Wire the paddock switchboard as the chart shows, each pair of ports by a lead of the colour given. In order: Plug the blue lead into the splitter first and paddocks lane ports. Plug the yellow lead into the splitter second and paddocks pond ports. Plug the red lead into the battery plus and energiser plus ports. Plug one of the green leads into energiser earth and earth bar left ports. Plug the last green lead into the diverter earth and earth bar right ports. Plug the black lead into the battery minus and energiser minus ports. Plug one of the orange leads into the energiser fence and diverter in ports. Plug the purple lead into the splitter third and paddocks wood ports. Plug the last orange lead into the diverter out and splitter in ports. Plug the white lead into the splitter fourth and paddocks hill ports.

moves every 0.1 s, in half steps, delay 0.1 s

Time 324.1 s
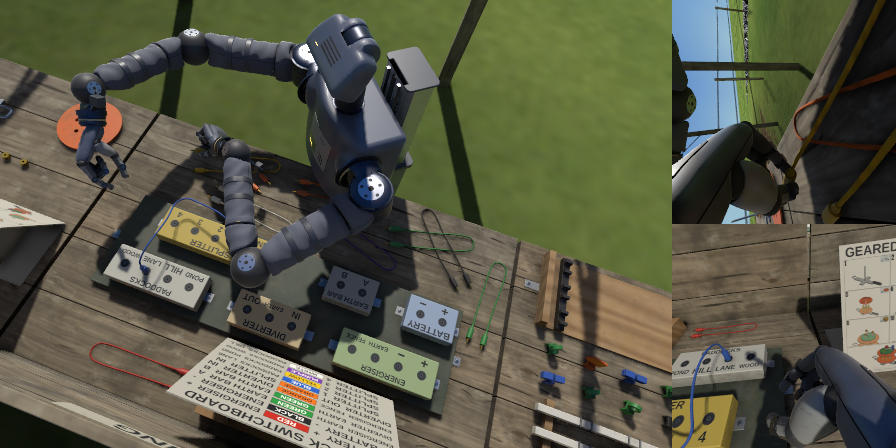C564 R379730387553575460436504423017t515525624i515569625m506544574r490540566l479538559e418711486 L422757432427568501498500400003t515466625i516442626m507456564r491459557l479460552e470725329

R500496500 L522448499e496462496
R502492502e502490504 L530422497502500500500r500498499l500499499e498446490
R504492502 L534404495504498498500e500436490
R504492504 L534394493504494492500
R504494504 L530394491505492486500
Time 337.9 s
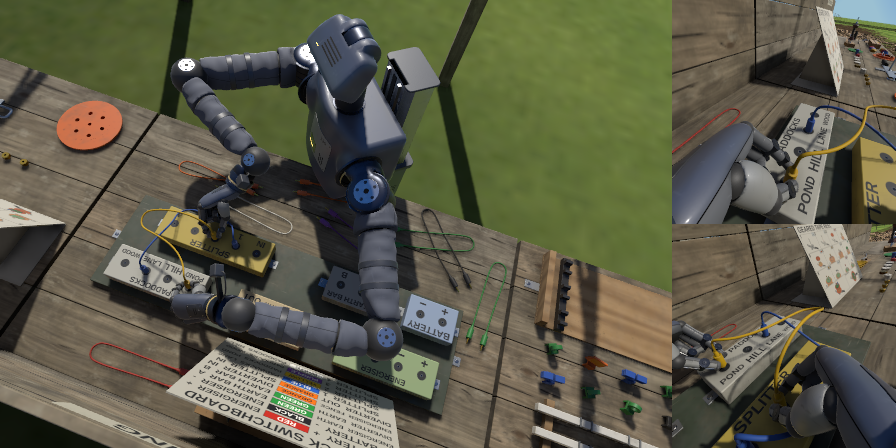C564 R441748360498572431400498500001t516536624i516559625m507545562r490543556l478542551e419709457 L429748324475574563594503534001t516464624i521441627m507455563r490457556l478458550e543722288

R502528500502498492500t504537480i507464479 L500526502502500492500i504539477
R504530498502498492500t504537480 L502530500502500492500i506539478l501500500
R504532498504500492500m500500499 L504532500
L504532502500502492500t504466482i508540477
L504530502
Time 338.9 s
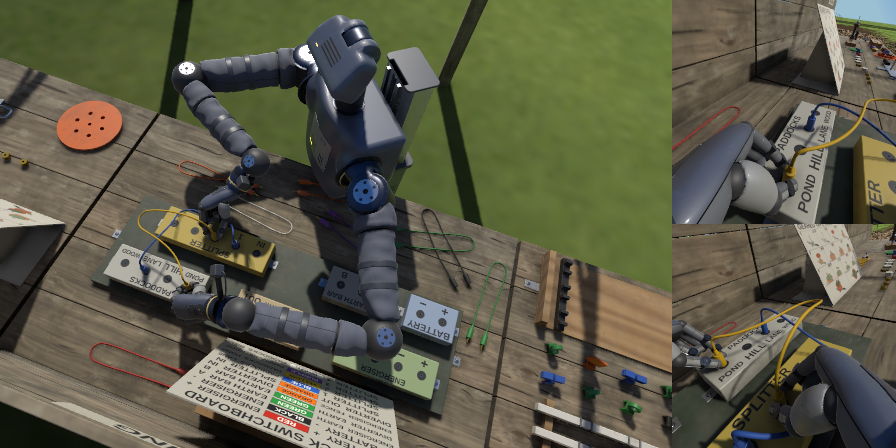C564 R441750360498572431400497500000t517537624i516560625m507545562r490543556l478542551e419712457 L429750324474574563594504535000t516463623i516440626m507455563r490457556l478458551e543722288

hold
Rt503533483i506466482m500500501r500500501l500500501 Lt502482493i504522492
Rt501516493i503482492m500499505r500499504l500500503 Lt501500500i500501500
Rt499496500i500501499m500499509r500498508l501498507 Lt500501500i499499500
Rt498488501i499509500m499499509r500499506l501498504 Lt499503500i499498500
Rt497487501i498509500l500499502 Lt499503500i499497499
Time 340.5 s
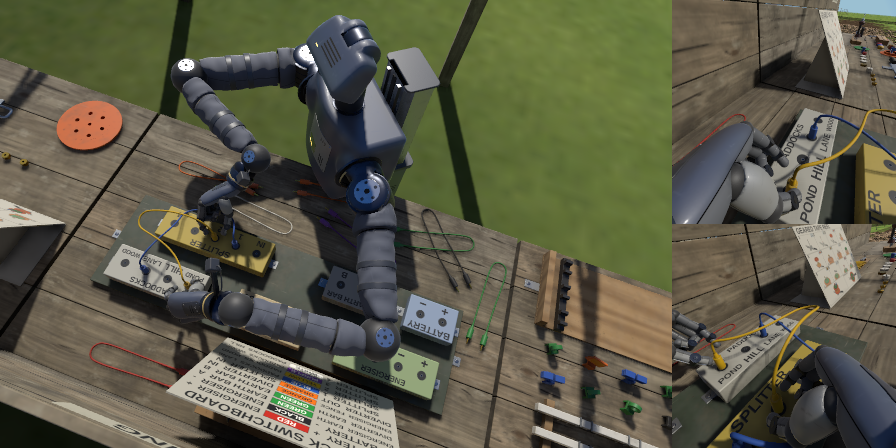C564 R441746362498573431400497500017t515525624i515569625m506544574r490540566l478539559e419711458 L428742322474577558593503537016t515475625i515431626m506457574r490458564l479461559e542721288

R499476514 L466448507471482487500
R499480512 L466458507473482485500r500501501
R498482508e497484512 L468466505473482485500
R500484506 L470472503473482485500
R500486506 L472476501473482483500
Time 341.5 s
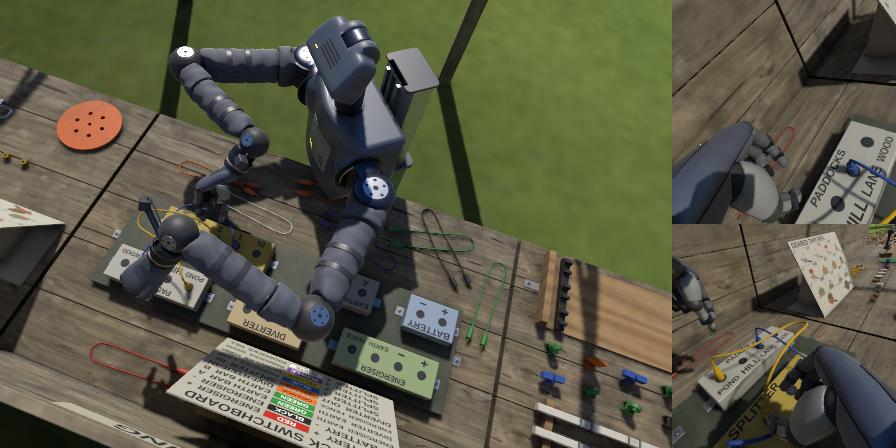C564 R441737366498573431400497500017t515525624i515569625m506544574r490540566l478539559e419705463 L413726319493600506576502564016t515475625i515431626m506457574r490459566l479461559e505707296

R498490504 L485498475477482479500
R500492504 L489502472479482477500
R500492502 L493506466479482477500
R498492502e500490504 L498508460479482477500
R498492502e500490504 L500512456481482475500
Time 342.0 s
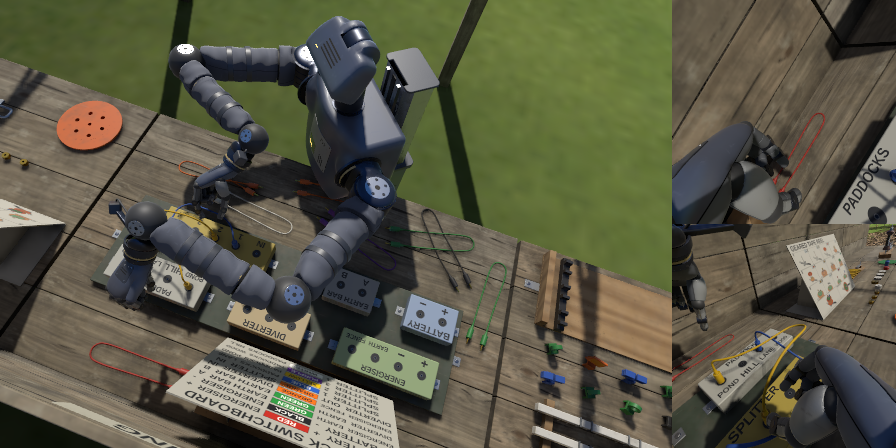C564 R440734367498573431400498500017t515525624i515569625m506544574r490540566l478539559e419704464 L411726310514598486565501576016t515475625i515431626m506457574r490459566l479461559e492701304

R500492502e500492504 L502516450481482475500
R500492502 L506520446481482475500
R498492502 L513524438483482473500
R498494500 L517528433485482473500
R500494500 L521536429485482473500
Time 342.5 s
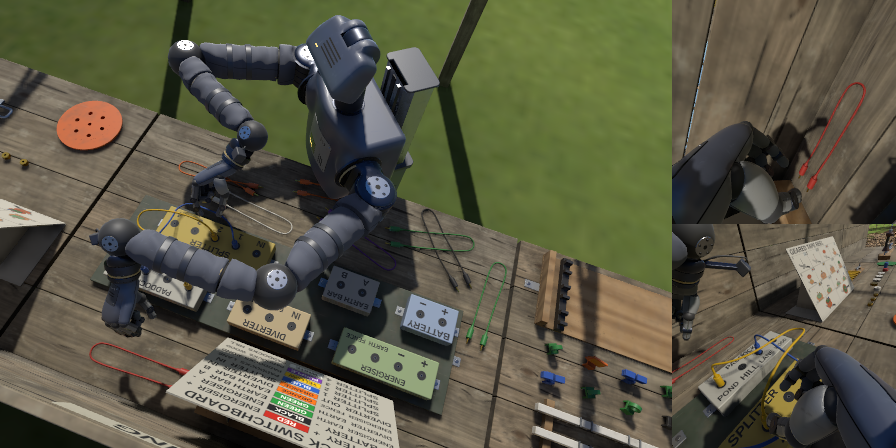C564 R440732368498573431400497500017t515525624i515569625m506544574r490540566l478539559e419702465 L414731295541588476550500586016t515475625i515431626m506457574r490459566l479461559e485699310

R500494500 L523542423485482473500
R498494500 L527550419487482473500
R496494500 L529554419489482474500
R498494500 L529560427491486478500e481530515
R498496500 L527564437493490484500
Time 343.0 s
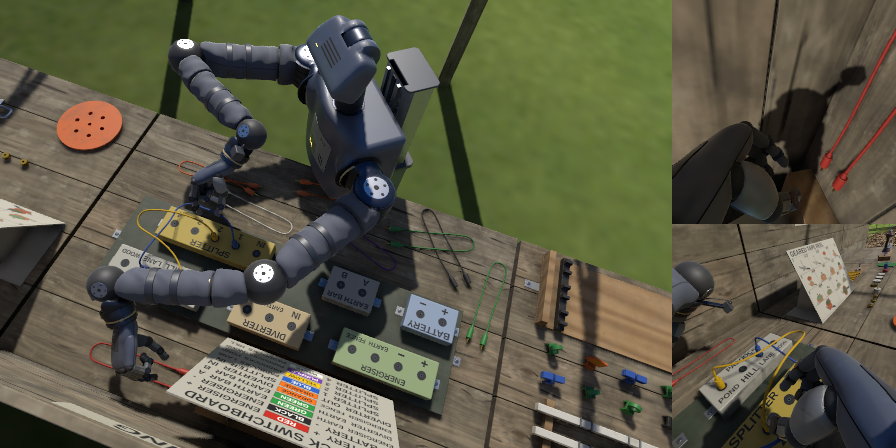C564 R439731368498573431400497500017t515525624i515569625m506544574r490540566l478539559e419701465 L422743274565572476535499594016t515475625i515431626m506457574r490459566l479461559e480706314

R498498498 L520558455494494490500
R496498496 L513546475
R496500496 L504528490500500500500
R498500498 L502512498
hold
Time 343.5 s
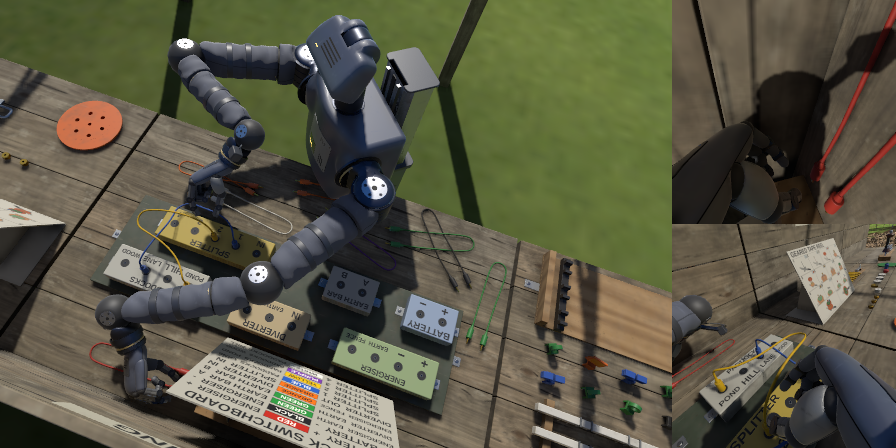C564 R438730367498573431400498500017t515525624i515569625m506544574r490540566l478539559e419701465 L426755265571567477531500595016t515475625i515431626m506457574r490459566l479461559e478713316

hold
hold
L500518500
L500536502500502502500
L500542502
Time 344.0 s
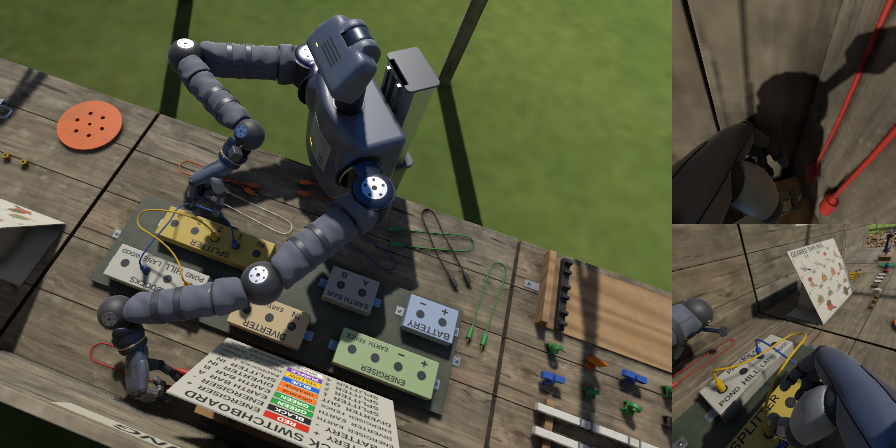C564 R438730367498573431400497500017t515525624i515569625m506544574r490540566l478539559e419701465 L426758266571567477531500595016t515475625i515431626m506457574r490459566l479461559e478714316

L500534500
L500524500
L500516500
hold
hold
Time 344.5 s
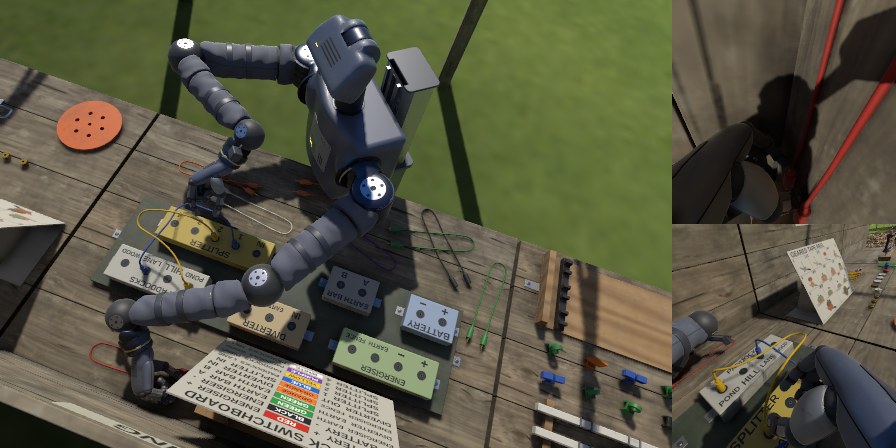C564 R438730367498573431400497500017t515525624i515569625m506544574r490540566l478539559e419701465 L426765266570567476532500595016t515475625i515431626m506457574r490459566l479461559e478718316

hold
Lt500494500i500507500
hold
Li500507500
Lt501495500i501508500
Lt500495500i501508499
Lt500495500i501510499
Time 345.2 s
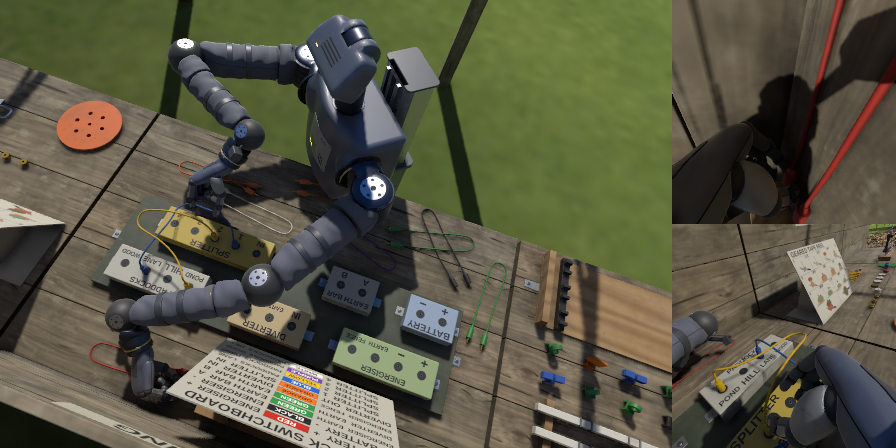C564 R438730367498573431400497500017t515525624i515569625m506544574r490540566l478539559e419701465 L426765266570567476532500595007t515469625i515436627m506457574r490459566l479461559e478718316

Lt500497500i501508499
Lt501492497i502512496m500500499r500500499
Lt502483493i503519492m500500497r500500497l500500497
Lt503476490i505525489
L500496502i504523490m500500497r500500497
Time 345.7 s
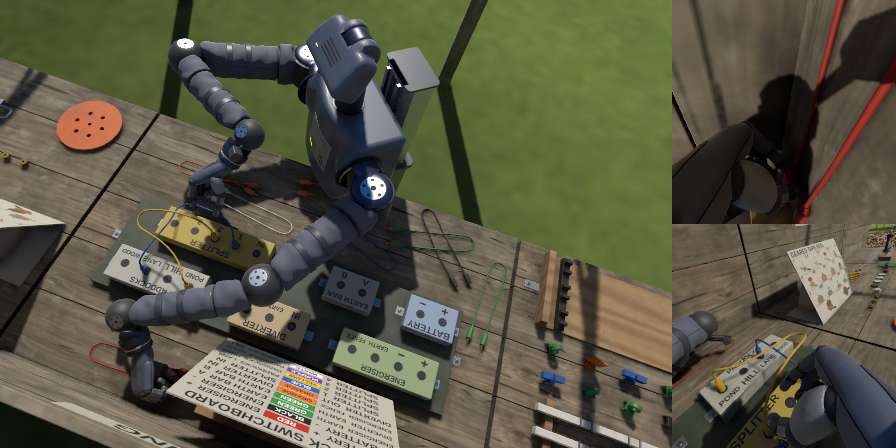C564 R438730367498573431400497500017t515525624i515569625m506544574r490540566l478539559e419701465 L426765265570567476532500595002t515466624i516442626m506457573r490459565l479461559e478718316

L500486502i505524490m500500497r500500497l501499498
L500468500t502481493i503520492m500500497l501499498
L502454500t502488496i501514495m500500497r500500497l501499498
L502460500t502490497i502512496m500500497l500500498
L500480500m500500497r500500497l500500498
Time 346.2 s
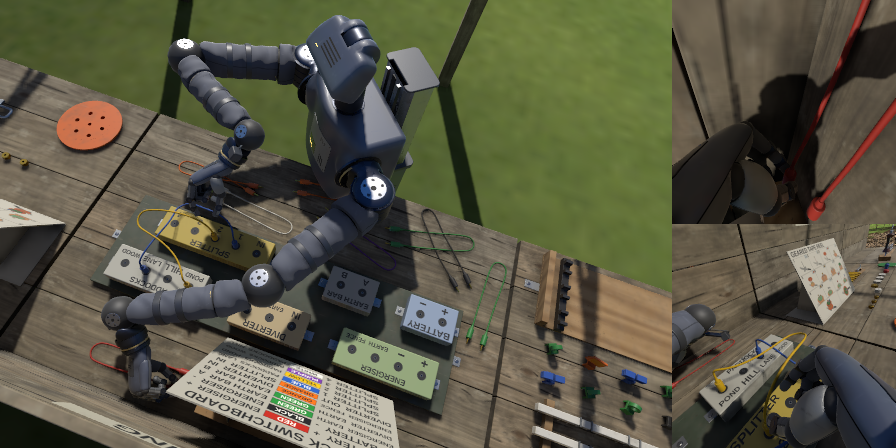C564 R438730367498573431400497500017t515525624i515569625m506544574r490540566l478539559e419701465 L426759266570567476532500595002t514466624i516442626m506457569r490460560l479460555e478715315

Lt502489497m500500497l500500498
Lm500500497r499499498
hold
R498492502 L492492508i502511496m500499498l500499499
R494480502 L473478519498500502500
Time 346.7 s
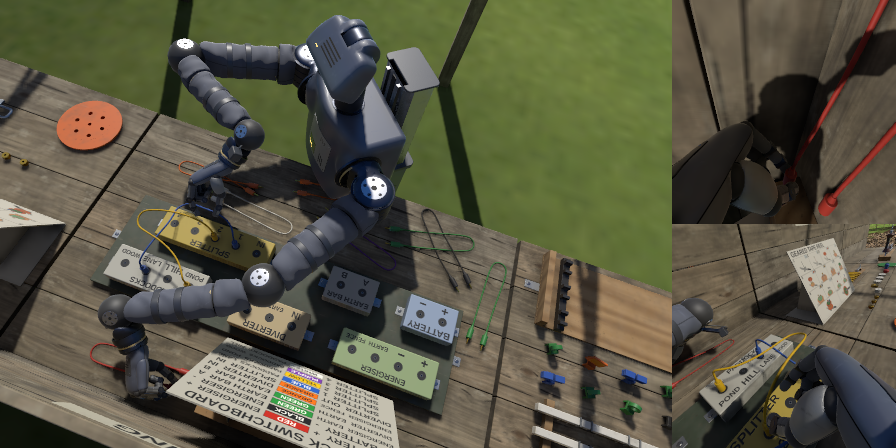C564 R438730367498573431400497500017t515525624i515569625m506544574r490540566l478539559e419701465 L426757266570567476532500595003t515466624i516442626m506456564r490459557l479459552e478714315

R482472505500502500500 L456464536498500510500r500499499l500499499
R468472509500504500500 L450454558497502522500e487468517
R457480512500506500500 L451450572495502530500e498462504
R451488514500506500500 L455450578495502534500
R445494516500506498500e498500536 L459454580497504534500r500499499
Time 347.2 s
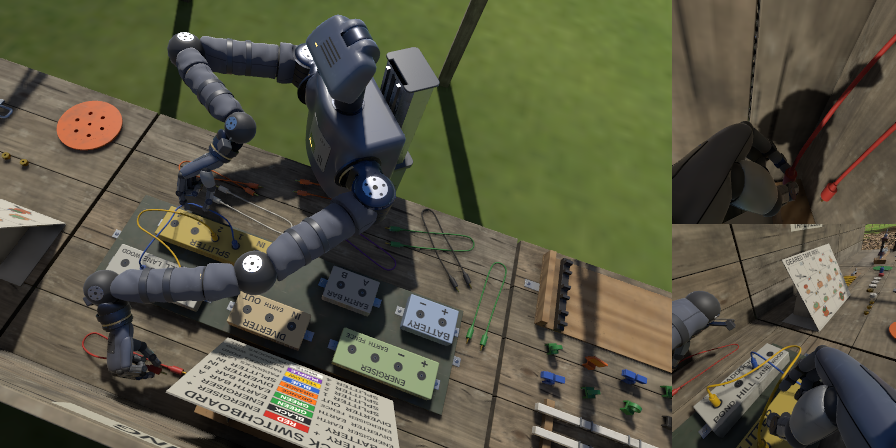C564 R432725368496573431400498503017t515525624i515569625m506544574r490540566l478539559e419699469 L415748277560576474532507594003t515466624i516442626m506455563r490458556l478458551e474708320

R439500517500506498500e498504536 L460456582499504534500t502487496i502512496
R437504517500506500500e498506536 L460458584501504534500t502488497i501511497
R437508519500506500500 L462458584500506536500
R437512521500506500500 L464458585500506536500i502512496
R435516521500508500500 L464460583503506534500t502488496i502514495
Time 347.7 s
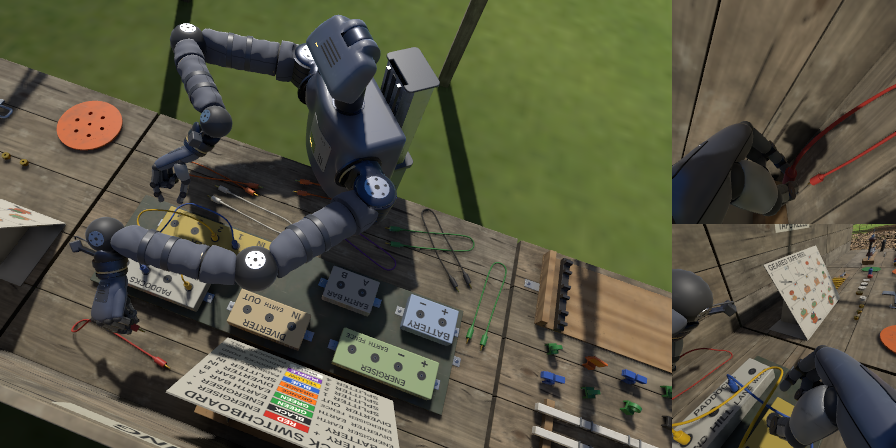C564 R415725373493573432400498508017t515525624i515569625m506544574r490540566l478539559e418701479 L402736300530591470532520593003t515466624i516441626m506455563r490457556l478458551e475702320

R433518521500508500500 L464462583505508532500t502489497i502512496
R431520523500508500500 L465464581505508532500
R435522523500506500500e503510526 L465466577507508532500t501489496e491488516
R439522521500506500500 L467468573507508530500
R447518520500506500500 L473472559507508526500
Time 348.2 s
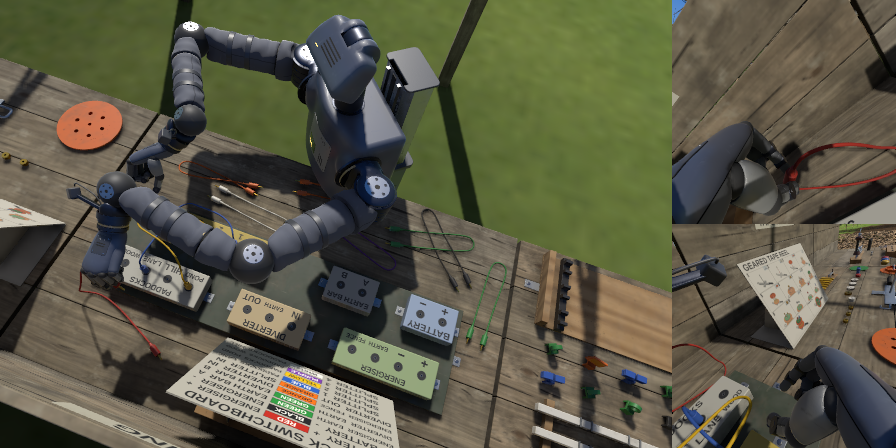C564 R397730379489573433401499514017t515525624i515569625m506544574r490540566l478539559e418705487 L391726322499596473531526591003t516466625i516441626m506455563r490457556l478458551e473700324

R459518514502504500500 L480480545505506520500
R474512509500504500500 L487490527503504512500
R490504504500502500500 L493496512
hold
L502498498502500500500
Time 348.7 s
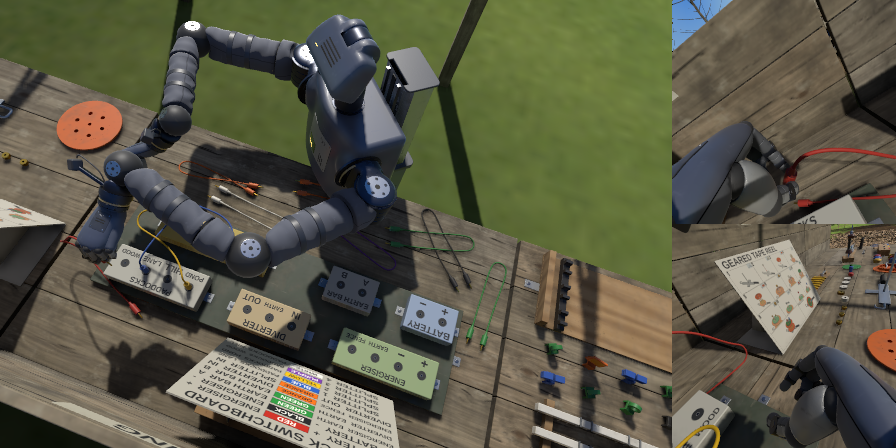C564 R387734382487574433402499518017t515525624i515569625m506544574r490540566l478539559e419708490 L386722333483596477531528591003t515466624i516441626m506455563r490457556l478458551e471699327

hold
L500500500
hold
L500498500
R502492500e500490500 L500490500e502488498
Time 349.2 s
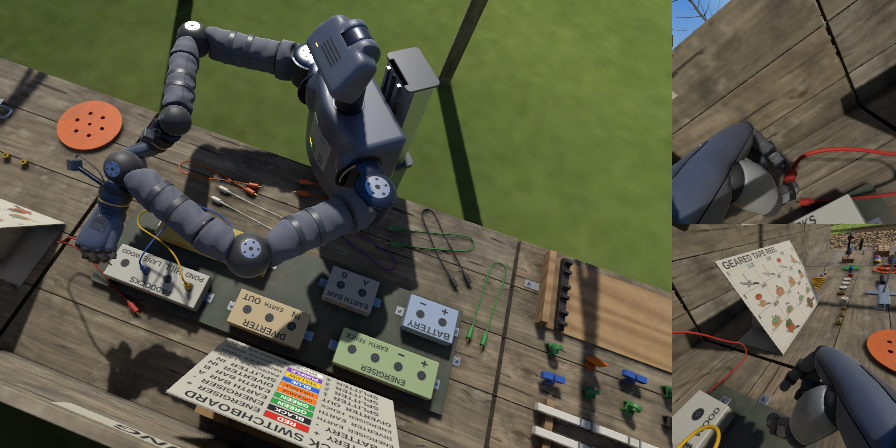C564 R388734382487574434402499518017t515525624i515569625m506544574r490540566l478539559e419708490 L386722333482596478531527591003t515466624i516441626m506455563r490457556l478458551e471699327

R502478500e500476500 L500478500e502474498
R502464500e500464500 L502466500e502464498
R500456500e500456500 L502456500e502458500
R500446500e500452500 L502444500e500452502
R500448500e500454500 L500446500e500452502
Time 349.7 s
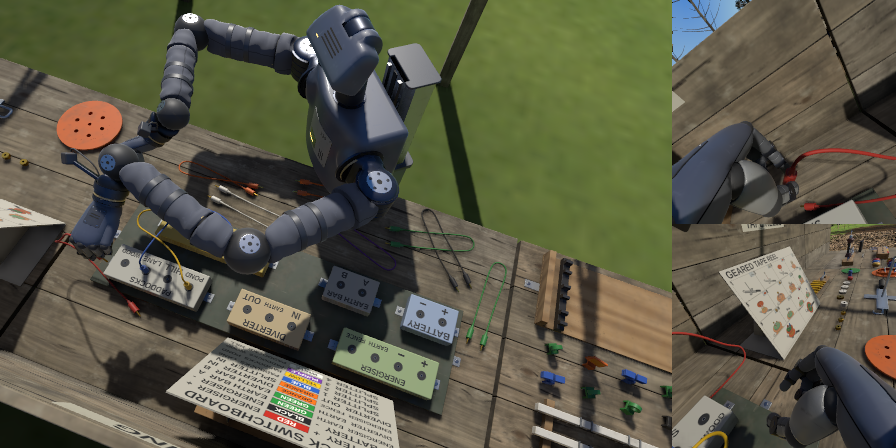C564 R388727382487574433402499518017t515525624i515569625m506544574r490540566l478539559e419701490 L386715333482596478531527591003t515466624i516441626m506455563r490457556l478458551e471692327

R500450500e500454500 L500452500e500454500
R500456500e500456500 L500458500e500456500
R500458500e500458500 L500458500e500458500
R500460500e500460500 L500458500e500460500
R500460500e500460500 L502460500e500460500
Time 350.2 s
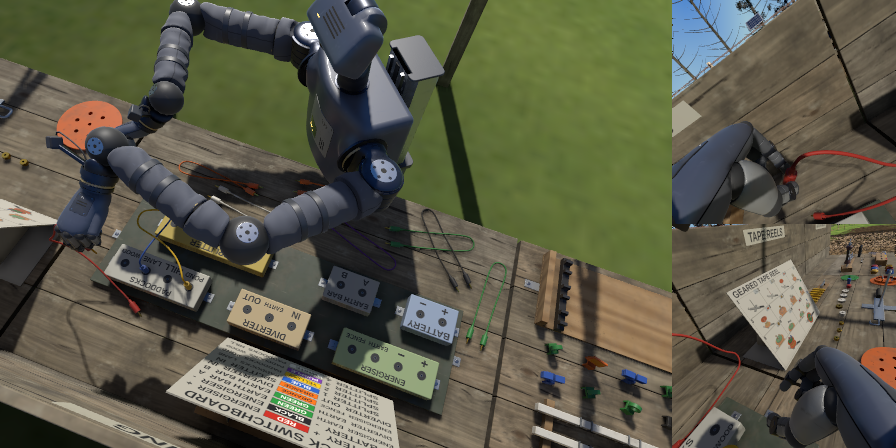C564 R388713382487574434402499518017t515525624i515569625m506544574r490540566l478539559e419688490 L386701332483596478531527591003t515466624i516441626m506455563r490457556l478458551e471679327

R502464500e500464500 L502464502e500464498
R502460500e500460500 L500460500e500460500
R500456500e500458500 L500458500e500458500
R500460500e500460500 L500460500e500460500
R500464500e500462500 L500464500e500462498
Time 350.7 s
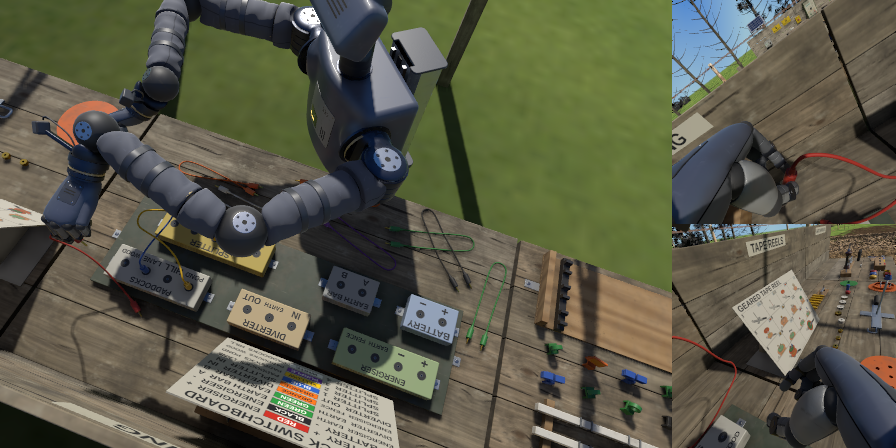C564 R388702382487574434402499518017t515525624i515569625m506544574r490540566l478539559e419677490 L386690332483596478531527591003t515466624i516441626m506455563r490457556l478458551e471668327

R500472500e500464500 L500472500e500464496
R500484500e500478500 L500484500
hold
R500500500
hold
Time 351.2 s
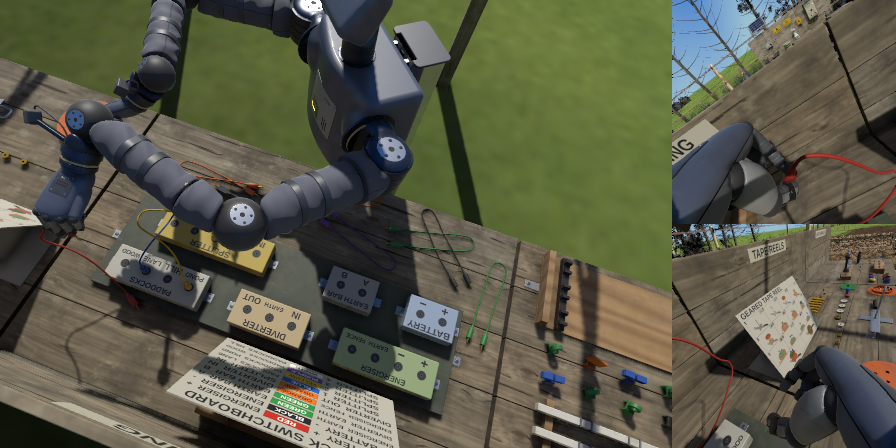C564 R388697382487574434402499518017t515525624i515569625m506544574r490540566l478539559e419670490 L386685333483596478531527591003t515466624i516441626m506455563r490457556l478458551e471662327

hold
hold
L502498500 B500500503
B500500514
B500500529
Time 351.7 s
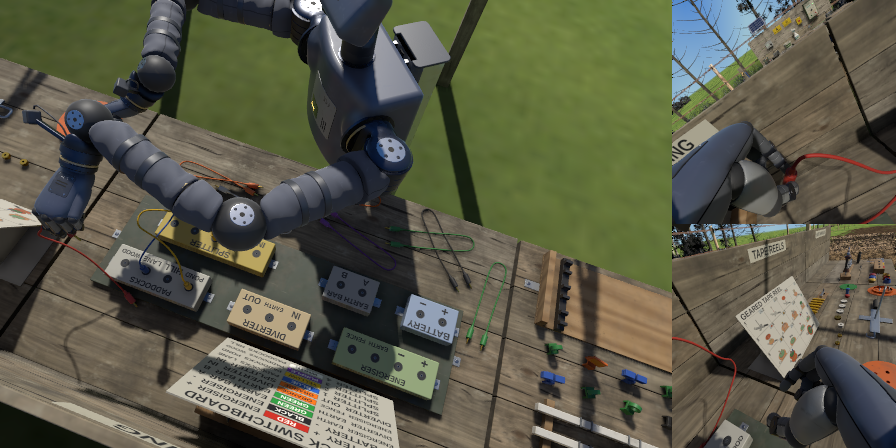C564 R388696382487574433402499518017t515525624i515569625m506544574r490540566l478539559e419670490 L386684332483596478531527591003t515466624i516442626m506455563r490457556l478458551e471662327

R502500496 L502500494 B500500544
R504500492 L504500492 B500500555
B500500564
L504498498 B500500570
B500500573
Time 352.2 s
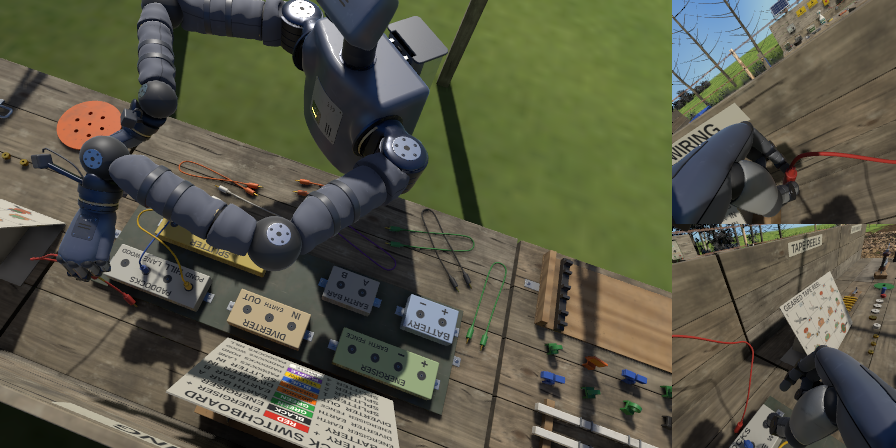C564 R398697357499574432400499501017t515525624i515569625m506544574r490540566l478539559e410670469 L405685308487596475515527595003t515466624i516442626m506455563r490457556l478458551e490662317

L502498500 B500500572
R502498500 B500500567
B500500559
B500500549
R498498504 L498500504 B500500536
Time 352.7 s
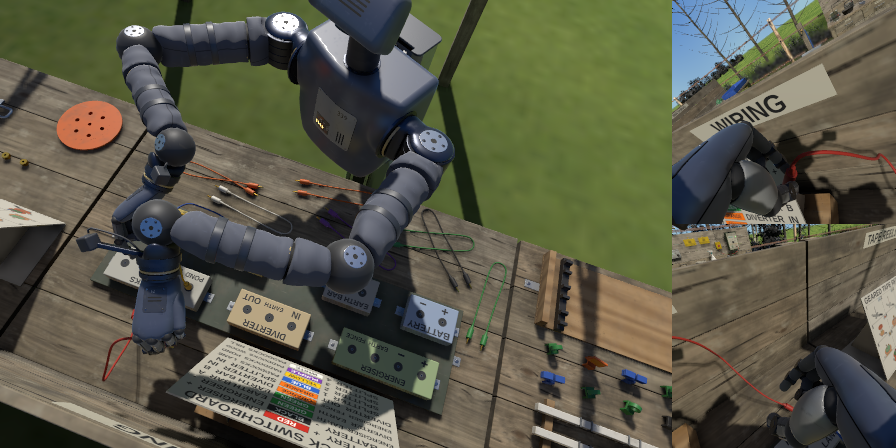C564 R421697324516574434403499475017t515525624i515569625m506544574r490540566l478539559e404670435 L441684278493596473490527596003t515466624i516441626m506455563r490457556l478458551e520662308

L496498506 B500500522
R496500504
R496500504 L494498504
R496500504
hold
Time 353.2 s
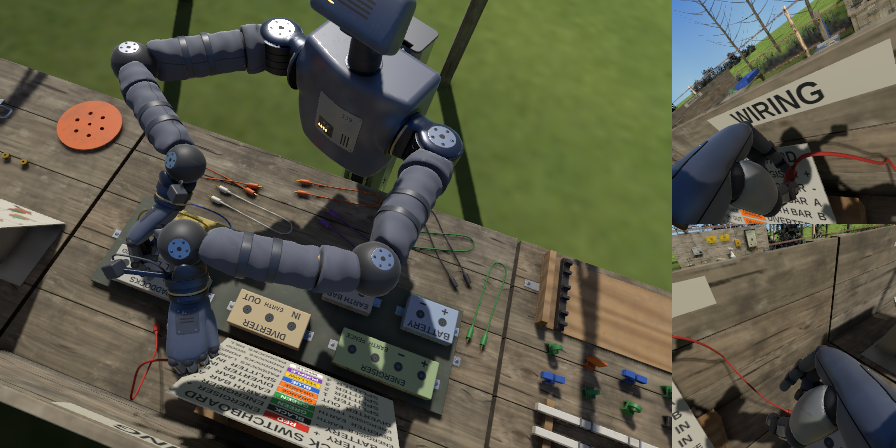C564 R429697316521574436405499468017t515525624i515569625m506544574r490540566l478539559e404670425 L452684272495596472483527595003t515466624i516441626m506455563r490457556l478458551e529662308

hold
hold
hold
hold
R482508499500502500500 L484492511500502508500
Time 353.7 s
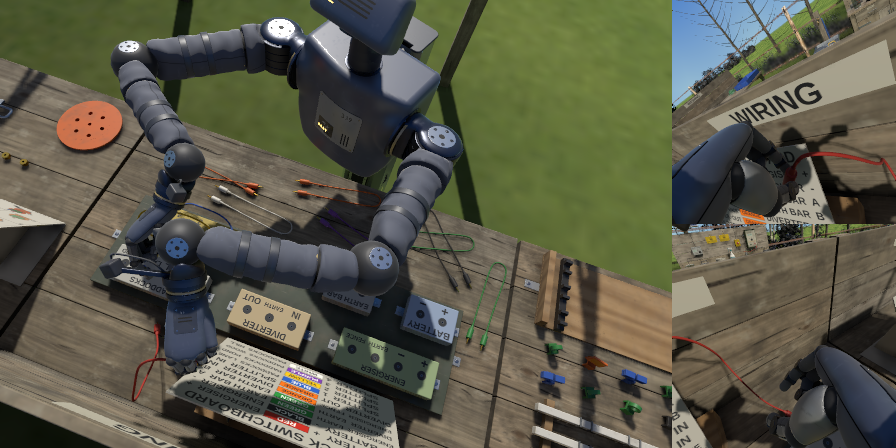C564 R429696316521574436405499468017t515525624i515569625m506544574r490540566l478539559e404670426 L451684272495596472483527595003t515466624i516441626m506455563r490457556l478458551e529662308

R464516494500504500500 L467484523497504516500
R446526494500506500500 L453478534497506524500
R436532493500506500500 L442474538497508530500
R432538493500506500500 L440472538499508532500
R434540491500506500500 L440472536501508532500e484498511
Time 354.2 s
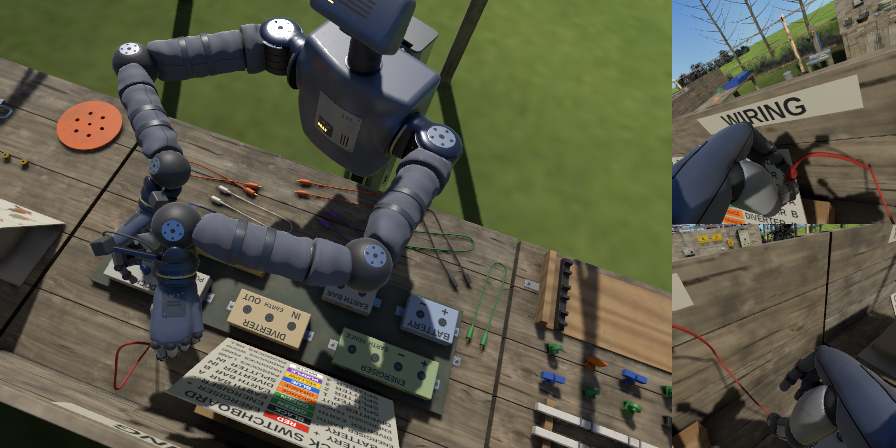C564 R418702315518574435404499472017t515525624i515569625m506544574r490540566l478539559e403674428 L441680278479593471483526595003t515466624i516441626m506455563r490457556l478458551e525662310

R436544491500506500500 L445474532503508532500
R438546493500508500500e500518502 L447476528505508532500
R440554495502508500500e500518504 L447478526507506532500
R440558493500506500500e502524496 L447478522509504532500
R444568496500506500500e502528498 L451482518511504530500
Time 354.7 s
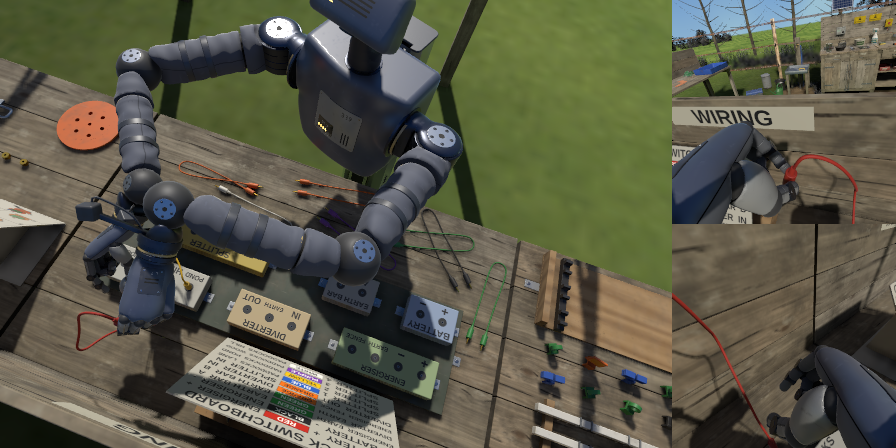C564 R401714313515574435403500478017t515525624i515569625m506544574r490540566l478539559e403679429 L425673287450583476483517597003t515466624i516441626m506455563r490457556l478458551e521663313

R450572496500506500500 L455484514513504529500
R462576496500506500500 L462488510513502519500
R474572497 L472490505512500507500
R486560499 L482494503508500502500
R494542502 L490498502506500502500
